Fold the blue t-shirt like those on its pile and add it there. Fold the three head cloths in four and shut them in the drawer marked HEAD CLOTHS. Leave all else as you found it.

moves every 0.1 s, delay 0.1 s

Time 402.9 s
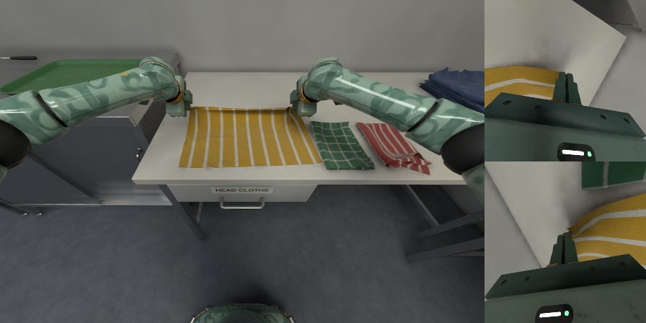C550 R547581385500574567500567426002e595545294 L447581384500574567500433574003e398540294 E500550

R502478482500498500500 L502479476500499500500
R502482479 L502482473500498500500
R502486476 L502486471
R502490474500499500500 L502489470e487489491
R502493473499498500500 L502493469500499500500
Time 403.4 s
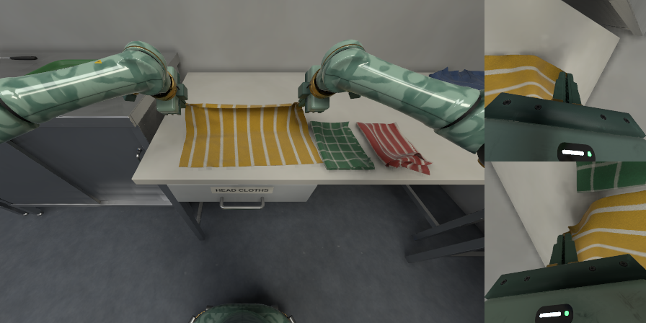C550 R548572373498574567502567426002e603541289 L448572370498574567498433574003e391535289 E500550

R503498474499498500500e516495488 L502499469499498500500
R503503474 L503503469499498500500
R502508475500499500500 L503508469500498500500
R502511476500498500500 L502511469500498500500
R502514477 L502514471499498500500
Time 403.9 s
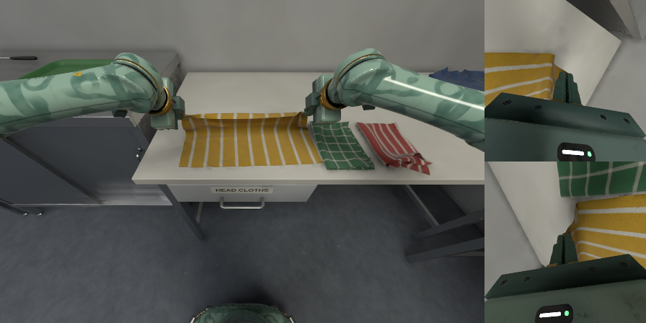C550 R549574360496574567504567426002e611541283 L449574353497574567496432574003e386534285 E500550

R502516477499498500500 L503516472
R503518478 L502519474500499500500
R502520479 L502520475500499500500
R502522480 L502522477
R502523482500499500500 L502523480500499500500
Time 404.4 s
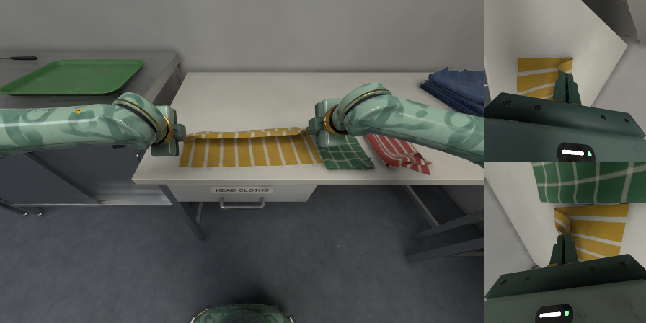C550 R550585348495574567506567426002e616546277 L451585340495574567494433574003e384538283 E500550

R501519486 L501520485
R501514490 L501515490
R500508495 L500508495
hold
hold
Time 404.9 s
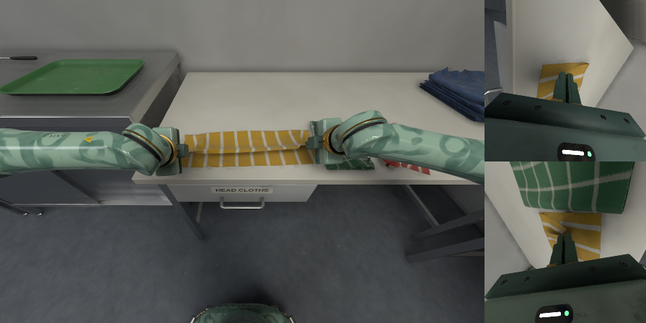C550 R551591344494574566506567426002e618549274 L451591335495574567494433574003e384542283 E500550

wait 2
L500499499
hold
R501500498
R501500496 L500501498
R500501494500501500500 L500502496500500501500
R500503491 L500503495
R501503489500501500500 L500503494500501500500
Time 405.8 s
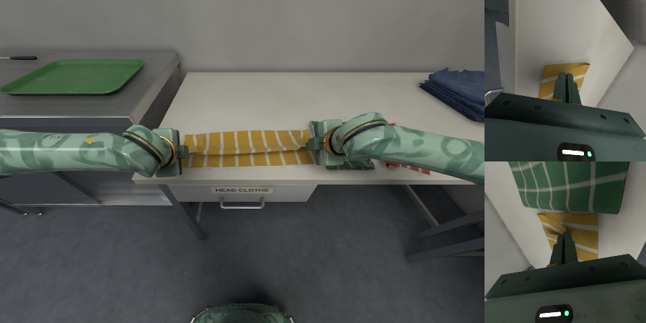C550 R551592342495574567506567426002e618549274 L451592334494574567494433574003e384543283 E500550

R501503489 L500503493
R501503491500501499500 L500503494500501500500
R501503493 L500503496
R500502495500501500500 L500501497
R500500497
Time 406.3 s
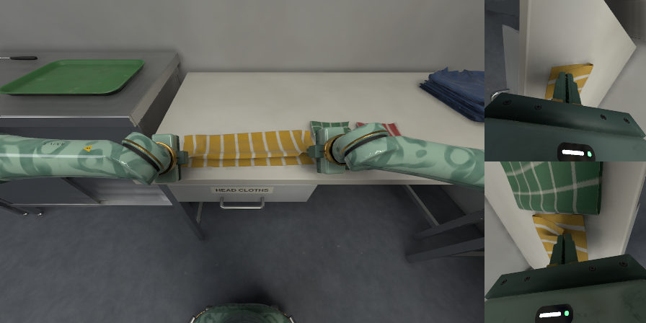C550 R551594338496574567505567426002e619550272 L451594332495574567495433574003e383544282 E500550

hold
hold
R500499500501500500524 L500500500500500500524
hold
R500500499500500500500
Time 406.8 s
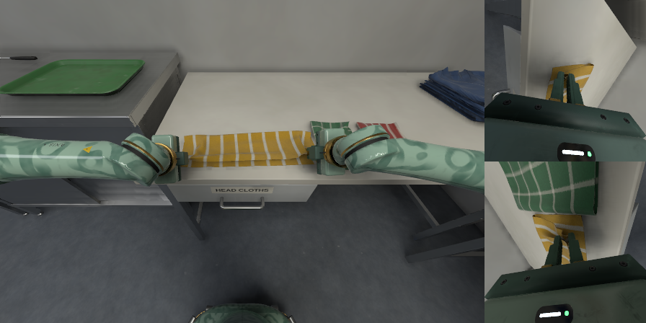C550 R551594337496574567504567426026e619550272 L451594332495574567495433574027e383544282 E500550

L500499499
hold
hold
hold
hold
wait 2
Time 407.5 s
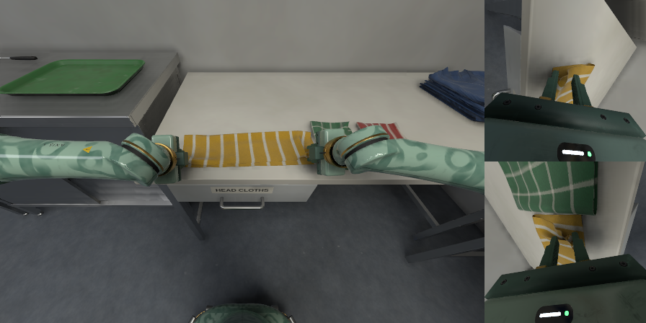C550 R551594337496574567504567426026e619550272 L451594331495574567495433574027e383544282 E500550

hold
R500498493499500500500 L500499493499500500500
R500497486 L500498486498500500500e498494499
R500494478497500500500 L500494478497501500500
R499490473495500499500 L500490473496501500500
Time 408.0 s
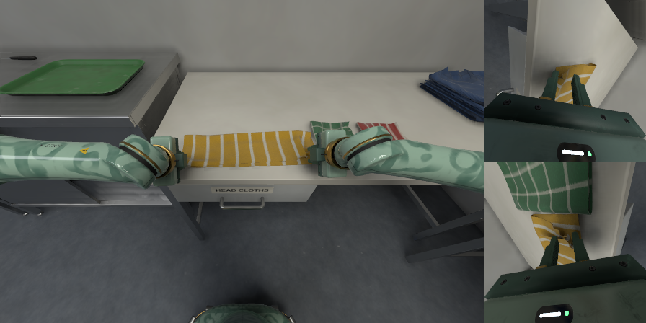C550 R551593333496575566504566425026e621549271 L451593328496576565495434575027e382542282 E500550

R498485473494500499500 L500486473494500500500
R498481476493500500500e501482501 L499481477493500500500
R500477479493501500500 L498477483492501500500
R501474482492502499500 L496474489492502500500
R502472486492502499500 L495472493492502500500
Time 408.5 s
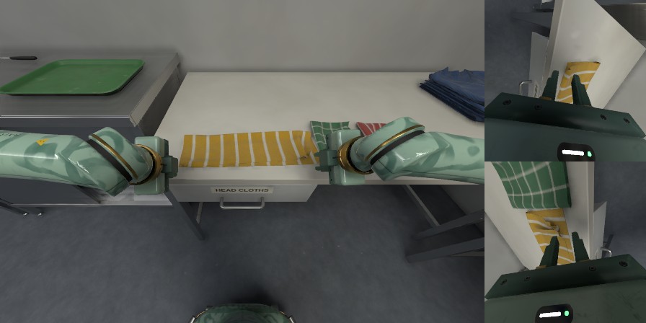C550 R551584321497582557504557418026e622540270 L450584316497582556497443582027e380532279 E500550

R503471488492502500500 L495471496492502499500
R503470490493503500500 L495471499493502499500
R502471492494503500500 L495471501494502500500
R501476496495502500500 L495476502495502500500
R501483498496501500500 L497483502496501500500
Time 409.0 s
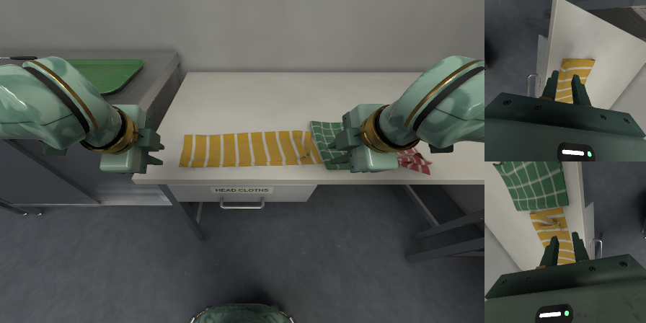C550 R552569315499588547500547412026e621530271 L448569315500589546500454589027e377524275 E500550

R500490499 L498491501
hold
hold
hold
R501500503498500499493 L508500504499500500500
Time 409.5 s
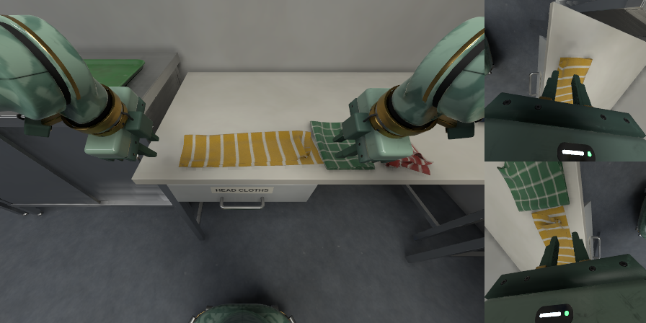C550 R552566315500590544500544410026e620528271 L447566315500590543500457590027e377523274 E500550

R501501508497500499500 L518501509498501500500
R502504513496500500493 L528502515496501500500
R502505516495500500500 L535503519495500500500
R502506517494500500496 L539504520494500500500
R502508517494501500500 L539506520494500500500
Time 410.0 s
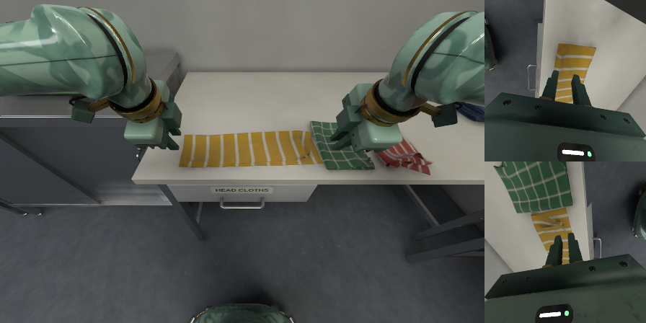C550 R553568322500593536500536407006e618529275 L462567324500593536501464593027e392520287 E500550

R501509516494500500500 L539507520494500500500
R501510515494500500500 L539508519494500499500
R501511514494500500500 L539509518494500499500
R501512514494500500500 L539510518494500499500
R501514513493500500503 L539512517494500499500
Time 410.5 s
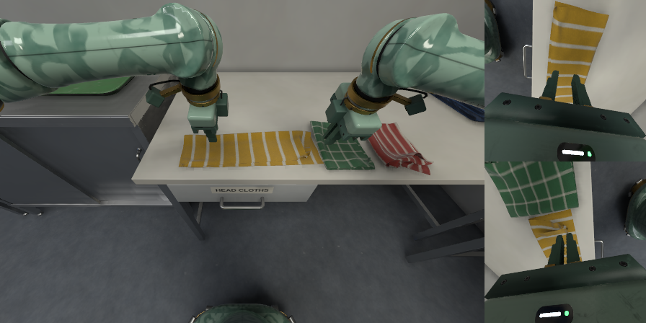C550 R553574331501597524500524403006e614532280 L482572334500597524501476597027e414522299 E500550

R501515513493500500503 L538514516494500500500
R500515512493500500500 L538515515494500500500
R501515511494501500500 L539516515494500499500
R500517510494500500500 L537519514494500499500
R500520508494500500500 L535523512494500499500
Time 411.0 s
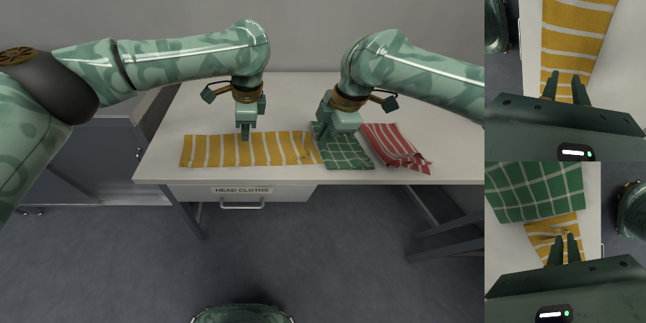C550 R554583337501599511500511401009e608536285 L503581343499599511500489599027e439529303 E500550

R500521507494500500503 L532528510495500499500
R500521506495500500503 L529530509495500500500
R500517505496500500496 L523525508496500500500
R499512503497500500500 L516518505498500499500
R499506500 L508509502
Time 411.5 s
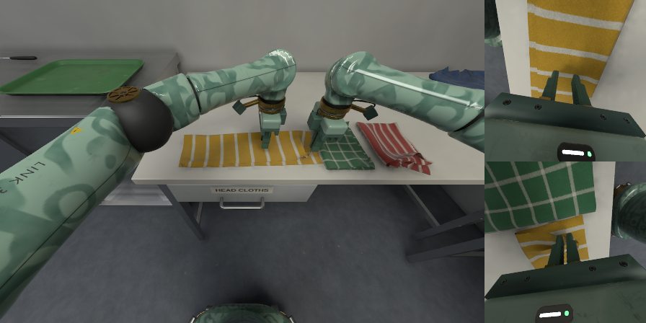C550 R554593340501600501500501400007e604541288 L516594347500600501500499600027e461539300 E500550

L502503501
hold
R500499500
R500499500500500500503
R500499500500500500503
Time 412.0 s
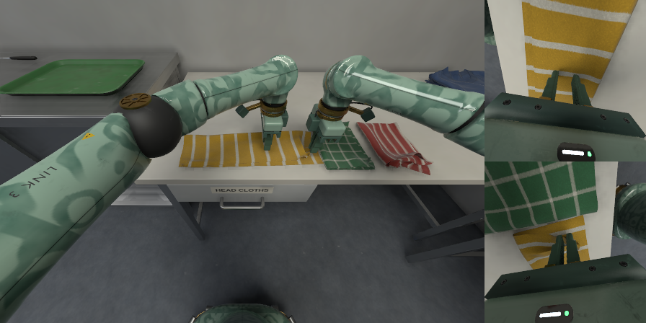C550 R554593340501600501500501400009e604541288 L517595348500600502500498600027e462539300 E500550

R500499499500500500497
hold
hold
hold
L500503499
L500506499
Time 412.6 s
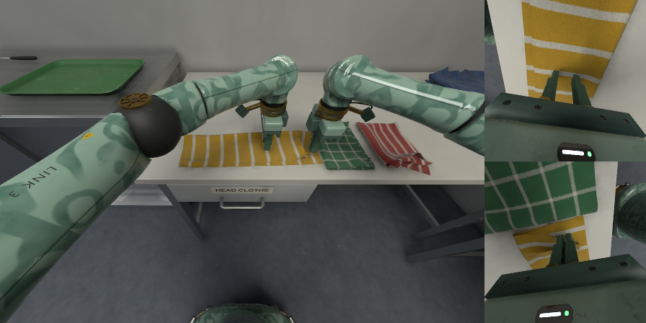C550 R554593340501600501500501400003e604541288 L517596348500600502500498600027e462540300 E500550

L500506499
L500505500
L500503499
L500502499
hold
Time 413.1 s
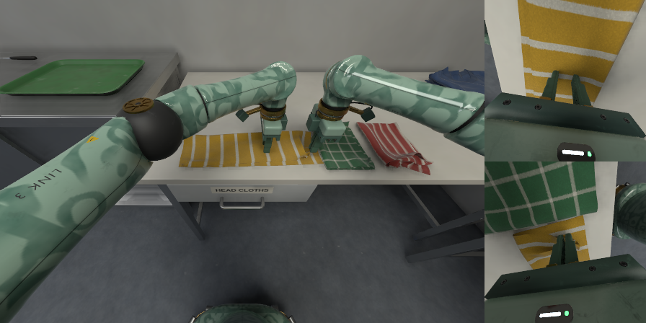C550 R554593340501600501500501400003e604541288 L517598348500600502500498600027e462541300 E500550

hold
L500501500
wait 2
R498503500
R497506499
R497507499501500501500
R497507499
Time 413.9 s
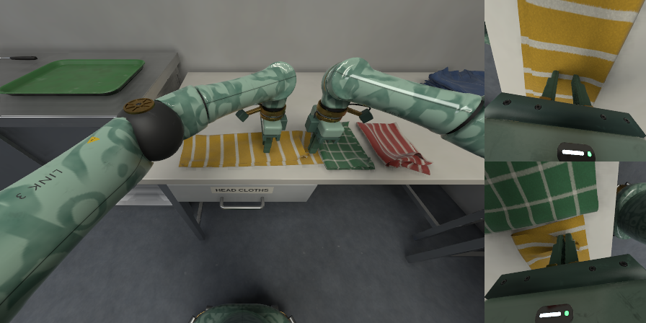C550 R553595340501600501500501400003e604542289 L517598348500600502500498600027e462541300 E500550

hold
hold
hold
R500500500
R500502500
R500503499
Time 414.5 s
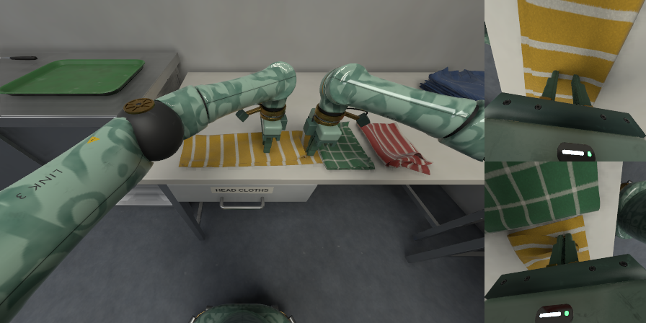C550 R553597340500600502500502400003e604543289 L517598348500600502500498600027e462541300 E500550

hold
R501501499
R503500497
R506500495
R508500494
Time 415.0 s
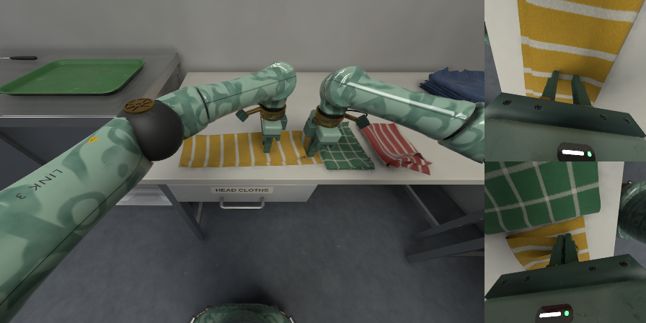C550 R553598339500600502500502400003e605544287 L517598348500600502500498600027e462541300 E500550

R508501494
R507500494
R507500494
R507501494
R506501495
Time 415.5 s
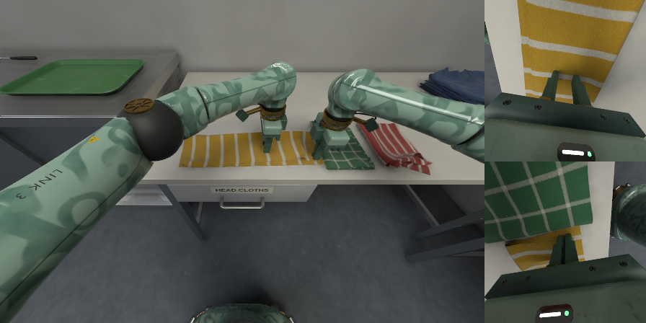C550 R557598337500600502500502400003e609544284 L517598348500600502500498600027e462541300 E500550

R505500496
hold
R501501499
hold
hold
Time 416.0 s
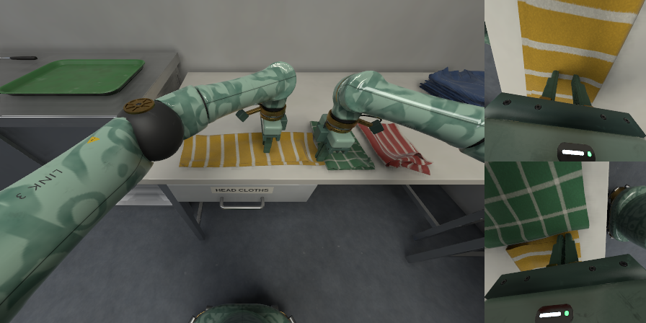C550 R559598335500600502500502400003e610544283 L517598348500600502500498600027e462541300 E500550

R501491498500500500533 L499492499500500501510
R501481497 L498481498
R501468496502500499500 L496468496502500500500
R500461494503499499500 L492461493503499500500
R499461492503498499500 L484461490504498500500
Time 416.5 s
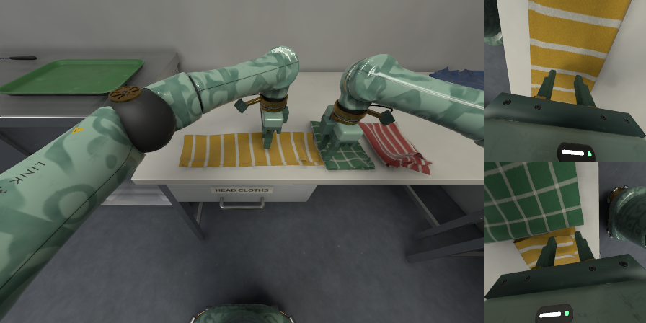C550 R559586334500600505500505400036e612538282 L515587346500600504500496600037e457535301 E500550

R498466491504497500500 L477466487504496500500
R497472490505496500500 L471472485504495499500
R496477490504496499500 L467476483504495499500
R495481491503497499500 L464480482503496500500e454479497
R494484491503497500500 L462484482502497500500
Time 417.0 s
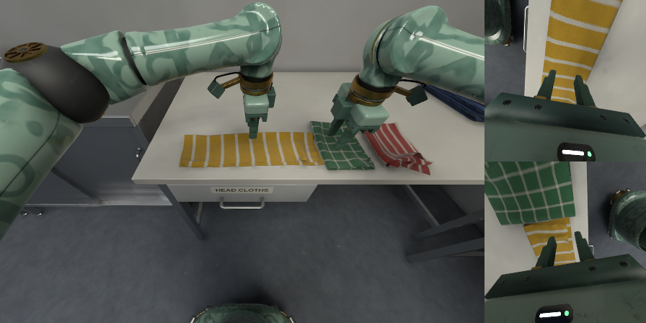C550 R558572329501599512507512401036e614530279 L500572338500599513492487599037e434523302 E500550

R495487491503498500500 L461487481502497500500
R494489490503498500500 L460490481502497500500
R493492491503498499500 L460492481502497500500
R493494491502498499500 L460493481502497500500
R494495491502498500500 L460495481502497500500
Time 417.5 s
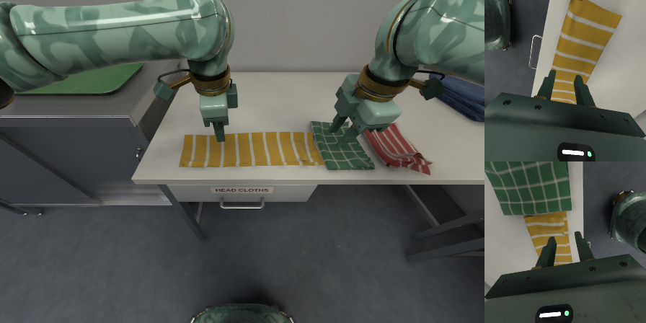C550 R554567324501598518511518402036e615527278 L479567328501598518487482597037e410518296 E500550

R494496491502498500500 L461497481502497500500
R495498493502498500500 L467498485
R496499495 L476499489500499501500
L488500494500499501500
hold
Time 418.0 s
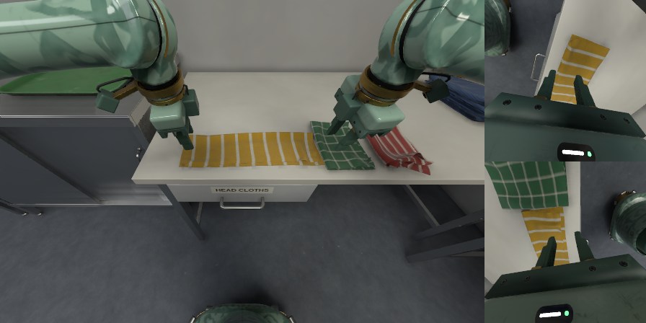C550 R552566321500598520513520403036e615527278 L465566322500598521484479596037e396517289 E500550

hold
hold
hold
B501498503
B504495509
L500499500 B507492516
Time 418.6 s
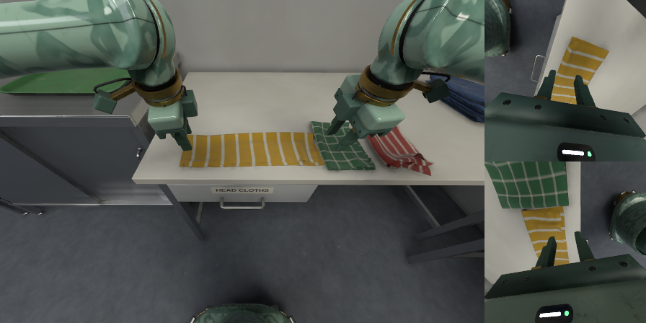C550 R552566321500598520513520403036e615527278 L465566322500598521483479596037e396517289 E500550

B509489522
B512486527
B514483533
R500500500 B516480538
B519478542
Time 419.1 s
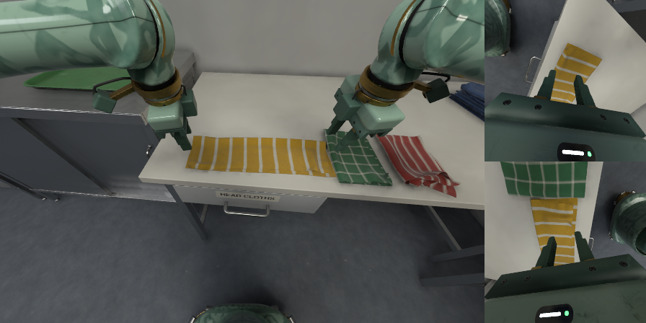C550 R552566321500598520513520403036e615527278 L464566322500598521483479596037e396517289 E500550

B521476546
B521475549
B522474550
B523473551
B523473552
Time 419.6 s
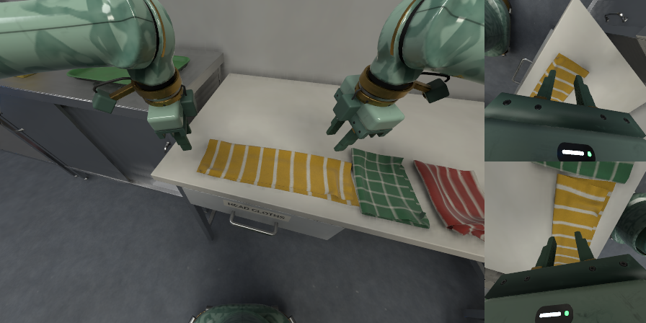C550 R552566321500598520513520403036e615527278 L464566322500598521483479596037e396517289 E500550

B523474551
B522475550
B521476548
B519477544
B518479540
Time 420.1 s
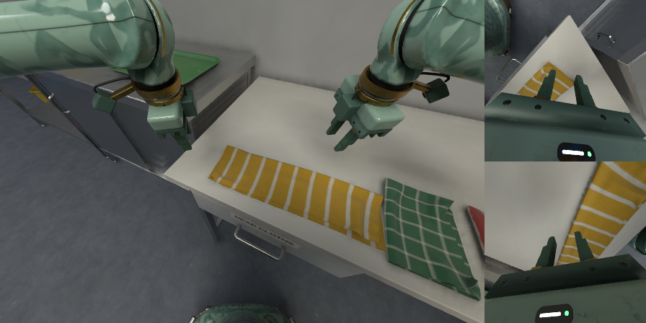C550 R552566321500598520513520403036e615527278 L464566322500598521483479596037e396517289 E500550

B516481536
B513484530
B510487524
B508490519
B506494513
